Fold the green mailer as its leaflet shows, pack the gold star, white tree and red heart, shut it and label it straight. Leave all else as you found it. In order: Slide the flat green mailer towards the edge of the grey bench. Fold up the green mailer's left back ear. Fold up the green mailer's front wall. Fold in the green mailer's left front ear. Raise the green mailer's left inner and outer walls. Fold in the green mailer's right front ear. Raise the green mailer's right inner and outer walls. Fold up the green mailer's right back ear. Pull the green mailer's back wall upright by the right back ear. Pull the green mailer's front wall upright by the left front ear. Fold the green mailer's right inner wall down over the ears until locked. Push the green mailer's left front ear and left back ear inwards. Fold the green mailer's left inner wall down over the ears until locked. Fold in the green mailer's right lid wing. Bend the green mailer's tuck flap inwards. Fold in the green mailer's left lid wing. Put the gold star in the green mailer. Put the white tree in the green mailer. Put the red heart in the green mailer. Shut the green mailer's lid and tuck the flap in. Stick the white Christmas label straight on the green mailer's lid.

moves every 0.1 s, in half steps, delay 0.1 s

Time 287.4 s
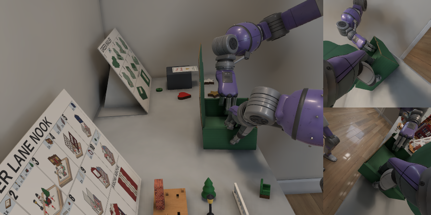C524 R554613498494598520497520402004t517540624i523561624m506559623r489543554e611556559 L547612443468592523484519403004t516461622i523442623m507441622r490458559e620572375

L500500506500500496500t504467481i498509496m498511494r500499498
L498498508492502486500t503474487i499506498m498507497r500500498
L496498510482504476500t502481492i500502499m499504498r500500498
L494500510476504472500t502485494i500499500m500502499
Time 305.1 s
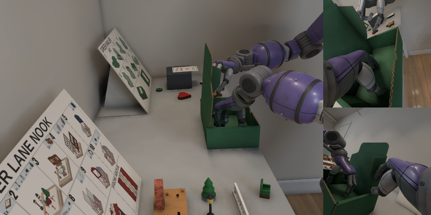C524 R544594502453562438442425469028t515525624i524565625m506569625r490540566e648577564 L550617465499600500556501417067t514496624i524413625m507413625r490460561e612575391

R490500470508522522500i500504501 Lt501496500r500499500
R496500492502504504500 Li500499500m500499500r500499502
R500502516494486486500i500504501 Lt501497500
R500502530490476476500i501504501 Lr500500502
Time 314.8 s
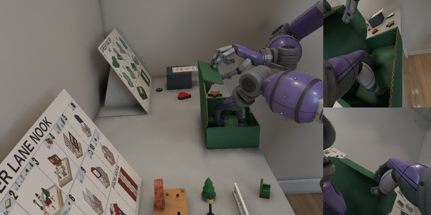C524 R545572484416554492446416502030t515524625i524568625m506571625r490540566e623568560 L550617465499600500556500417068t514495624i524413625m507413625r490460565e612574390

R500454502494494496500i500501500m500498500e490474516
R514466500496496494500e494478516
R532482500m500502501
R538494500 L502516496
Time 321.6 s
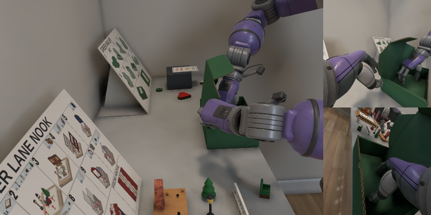C524 R550617480499600499440499420069t514504625i524589626m507589625r490540566e601539558 L535592433505571570578541453030t515475624i524429625m507431625r490460567e621573375

L536512522508496528500i500503500
Rt502504500i500498500m500499500 L532508526504492532500
Rt501510500i499495500m499495499r500500497 L526506532500488534500
Rt501517499i499492500m499492499 L518504536498486536500
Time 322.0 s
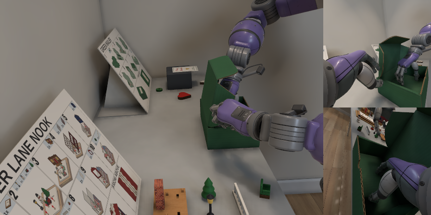C524 R550617480499600499440499420069t514504625i524587626m507588625r490540566e601539557 L542594436487567573569559458029t515475624i523430626m507431625r490460567e633581376

Rt501516500i500494500m500493500r500500497 L512502540496482536500i501502499
R504522506t502512500i500496500m500498500r500500497 L504500540494480532500
Rt502508500i500498500m500503500 L498500540492476530500i501500500
Rt502506500i500499500m500504500r500500497 L494500538490474530500
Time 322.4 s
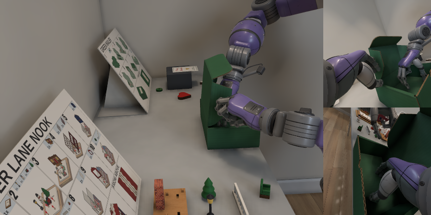C524 R551617480500600500440500420063t514506624i524586625m506582625r490540562e601539558 L543593443461564567559573465027t515475624i524434624m507431625r490460567e643588381

Rt502504500i500500501r500501498 L492500538490472530500i501498501
Rt501503500 Li501497501
Ri500501500m500502501r500501501 L496502500502504496500
Rt501502501m500502501r500500502 L498504478506520480500i500496501
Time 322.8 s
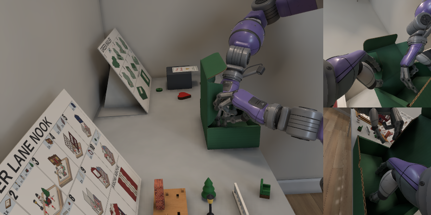C524 R551617480500600499440499420065t514506624i524586626m506586625r490541559e601539558 L542593448443559557552580469027t515475624i524434625m507431625r490460567e649592388

Rr500500502 L500504470508524474500i500496501
Rt501501501i500502500r500500502 L498502470508524472500
Rr500500502 L490498468506522470500
L482496466504518468500i500498500
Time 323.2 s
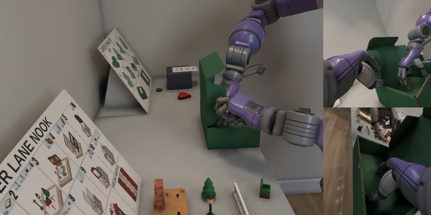C524 R551617480500600500440500420066t514505625i524587625m506585625r490541562e601539557 L543593443465564568560571464029t515475624i524431626m507431625r490460567e644588382

Rt501501500r500499502 L480498468504516466500
R502518504m500503500 L480498468504516468500
R502512504 L482498472502514472500i500501500
R500506504 L486498478502510478500
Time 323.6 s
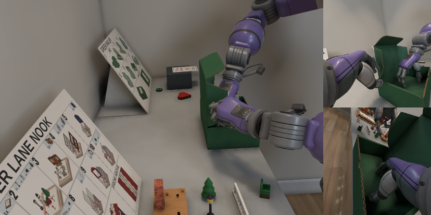C524 R551617480500600500440500420066t514505624i524587626m506586625r490540564e601539557 L540593436488567573570558458029t515475624i524429626m507431625r490460567e633581377

R498498504 L490498484500506484500
R498494504 L496498492500504492500
hold
Rt500499500i500501500r500500502
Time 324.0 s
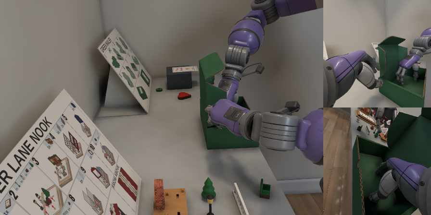C524 R550616481500600500440500420067t515506625i524588626m506588625r490540564e601539558 L539592433498568574573551455029t515475624i524431626m507431625r490460567e628578375

hold
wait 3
L502504500500500498500
hold
hold
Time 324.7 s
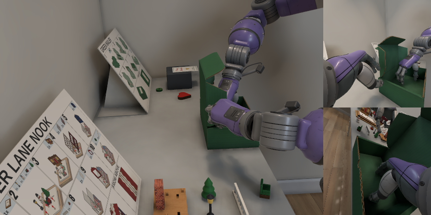C524 R550616481500600499440500420068t514505625i524589626m506588625r490540566e602539558 L539592433498568574573551455029t515475624i524431626m507431625r490460567e628578375

L500500500
hold
R500496500t501496500i500503500m500504501 L500498498t500504500i500497499m500497500
R504474498i500504500 L494488488496500500500t500509500i500492499m500491500
R508450498i500503500m500503500 L486474482492502500500t500514500i500486500m500486500e480474482
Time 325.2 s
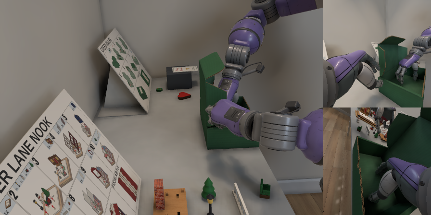C524 R551615481500600499440500420072t515504625i524590626m506590625r490540566e602539558 L539592433499568573574550455032t515477624i524429625m507430625r490460567e628578375

R510438498500498500500 L472456496482504500500t500513500i500487500m500487500
R512438502t500499500 L460442516474506500500
R514440508 L456434528470508498500i500497500
R516444518500504500500e516466526 L460432532468508498500
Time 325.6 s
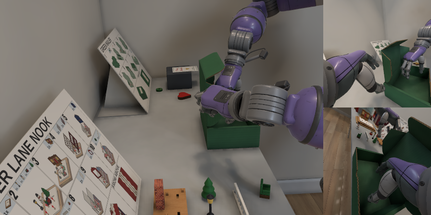C524 R553602480500600499440499420076t515501625i524592626m506592625r490540566e603533561 L533583433501578563572543446060t515491624i524415625m507415625r490460567e620570373

R520464538500508500500 L468432534466508500500
R522484560500510500500 L480434536468508500500
R522496570498512500500 L494440536472508498500
R522498570498512500500 L506448534474508500500
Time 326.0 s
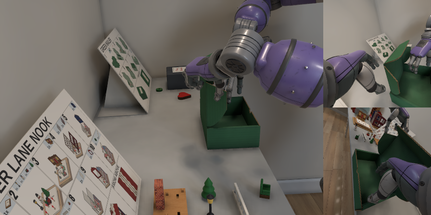C524 R557596490499600499436499423076t515501625i524592626m506592625r490540566e609528569 L527569440505590543569528433061t515492624i524415625m507415625r490460567e606557376

R520500570500512500500 L510464524482506500500
R518500570500512500500 L508478514490502500500
R514504570500512500500 L504490506494500500500
R510506570500512500500
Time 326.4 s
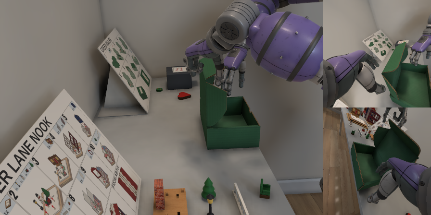C524 R561596504499600498429498430076t515501625i524592626m506592625r490540566e621528578 L529563443507594532567520428061t515492624i524415625m507415625r490460567e601550378

R504510570500514500500
R498514574500516500500e540488520
R490520578500516500500e532492514
R482526586500518500500
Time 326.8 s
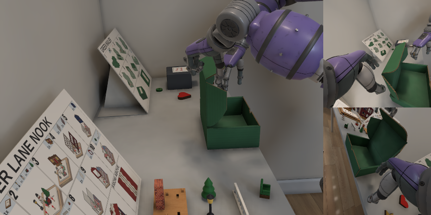C524 R561598519498600498422498437076t515501625i524592626m506592625r490540566e631526584 L529562444507595531567519428061t515492624i524415625m507415625r490460567e600550378

R476532588500518500500
R472534588500518500500
R472532578500518500500
R474528566500516500500
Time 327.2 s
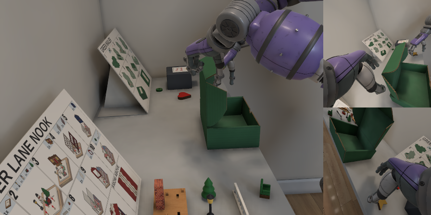C524 R556604537498600498415498448076t515501625i524592626m506592625r490540566e636527586 L529562444507595532567519428061t515492624i524415625m507415625r490460567e600550378

R480520548500510500500
R488512530502506500500
R494504514
R498500504
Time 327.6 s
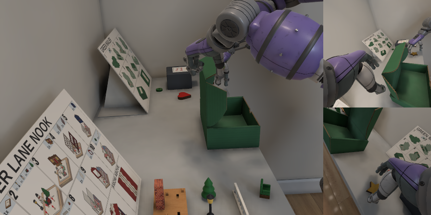C524 R553608546499600498411498454076t515501625i524592626m506592625r490540566e636528585 L529562444507595532567519428061t515492624i524415625m507415625r490460567e600550378

R500500500
hold
R500502500t500502500i500498500m500497500
R500516502t500508500i500493500m500492500
R502530504t500511500i500489500m500488500
R502536502t500511500i500489500m500488500
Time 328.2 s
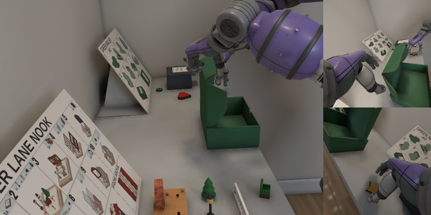C524 R553609547498600499411498454071t515503625i524590626m506589625r490540566e635528585 L529562444507595532567519428061t515492624i524415625m507415625r490460567e600550378

R500534500t500510500i500489500m500488500
R500526500t500510500i500488500m500488500
R500518500t500510500i500487500m500488500
Rt500510500i500487500m500488500
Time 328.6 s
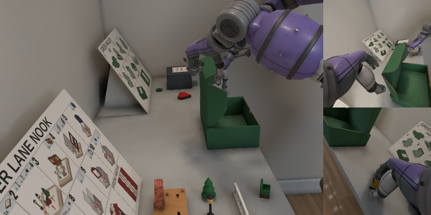C524 R553616547499600499411498454042t515517625i524575626m506573625r490540566e633531584 L529562444507595532567519428061t515492624i524415625m507415625r490460567e600550378

Rt500510500i500494500m500495500
Rt500503499m500499499
Rt501511497i499494498m500497498r500500498
Rt501518495i498490497m499492497r500500497
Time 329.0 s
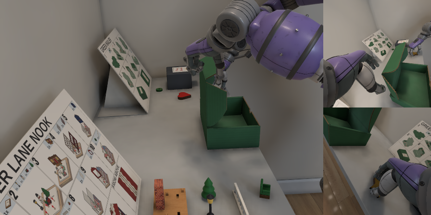C524 R553617547498600499411498454031t515521625i524568626m506566626r490540566e633531584 L529562444507595532567519428061t515492624i524415625m507415625r490460567e600550378

Rt502521494i498489496m499491496
Rt502522494i498487496m499490496r500500497
Rr500500497
Rt502521495
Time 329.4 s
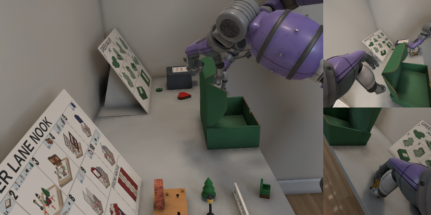C524 R553617547498600499411498454028t515522624i523567626m506565625r490540563e633531584 L529562444507595532567519428061t515492624i524415625m507415625r490460567e600550378

Rm500491497r500500497
R500492500
R500482500r500501497
R500462500e508480506
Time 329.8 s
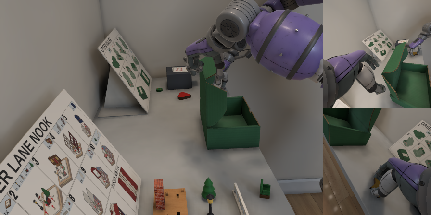C524 R553617547499600499411498454028t515522624i523567626m506564625r490540559e633531584 L529562444507595532567519428061t515492624i524415625m507415625r490460567e600550378

R502448492
R508444464r500501499 L500500500
R518452432
R522458412
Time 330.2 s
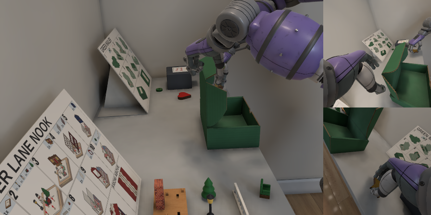C524 R554607544498600499411498454028t515522624i523567626m506564625r490541557e636527585 L529562444507595532567519428061t515492624i524415625m507415625r490460567e600550378

R524462402500498502500r500501499
R522468400
R520472404
R514476408e458502482
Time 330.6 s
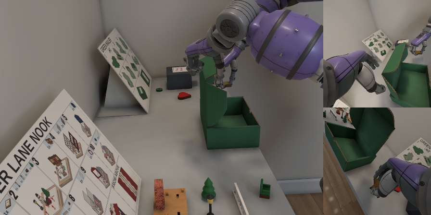C524 R558599525497600499412497453028t515522624i523567626m506564625r490543556e633527585 L529562444507595532567519428061t515492624i524415625m507415625r490460567e600550378

R510482416
R506486418
R502490418
R496496418
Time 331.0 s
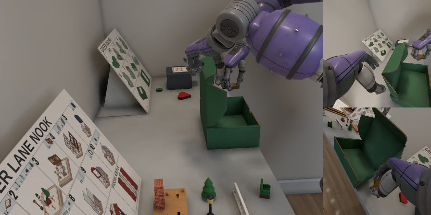C524 R561595507497600499412497453028t515522624i523567626m506564625r490543556e624529580 L529562444507595531567519428061t515492624i524415625m507415625r490460567e600550378

R492500420e438512454
R490508422e438514446
R488512422e444520446
R486516422e448522442
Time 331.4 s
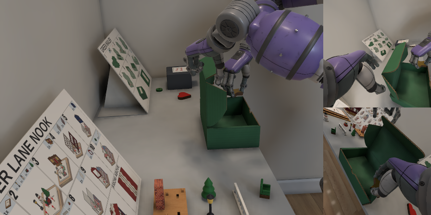C524 R559595490498600499412497453028t515522624i523567626m506564625r490543556e611532570 L529563444507595531567519428061t515492624i524415625m507415625r490460567e600550378

R484520424e450522438
R484522424e454522436
R484526424498498500500
R482526426498498500500
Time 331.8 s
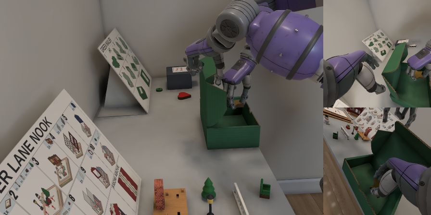C524 R556599474498600499412498453028t515522624i523567626m506564625r490543556e600536557 L529563444507595531567519428061t515492624i524415625m507415625r490460567e600550378

R484530432
R490536452500500500500
R494546470
R496550488e500524480
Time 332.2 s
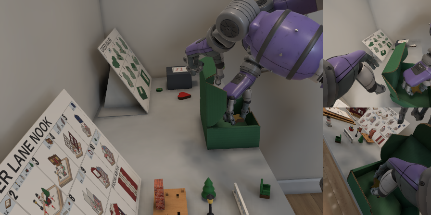C524 R553605460498600498412498452028t515522624i523567626m506564625r490543556e594542545 L529562444507595531567519428061t515492624i524415625m507415625r490460567e600550378

R498548498e502520488
R500538502
R502526500
R500512500
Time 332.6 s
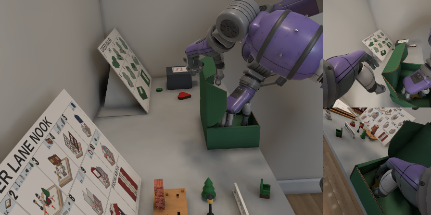C524 R553615458498600498412498452028t515522624i523567626m506564625r490543556e595547541 L529563444507595531567519428061t515492624i524415625m507415625r490460567e600550378

hold
hold
Rt502516497i500491498m499493498
Rt501506499i500497499m500498499
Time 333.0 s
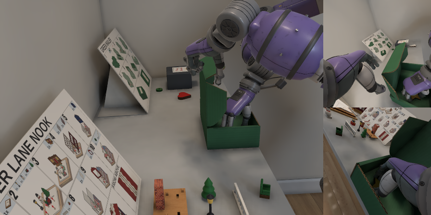C524 R553616458498600498412498452028t515522624i523567626m506564625r490543556e595548541 L529562444507595532567519428061t515492624i524415625m507415625r490460567e600550378

Rt500499500i500501500m500501500
Rt500499500i499501500m500501500
Rt500498500i499501500m500501500
Rt500497500i500502500m500502500
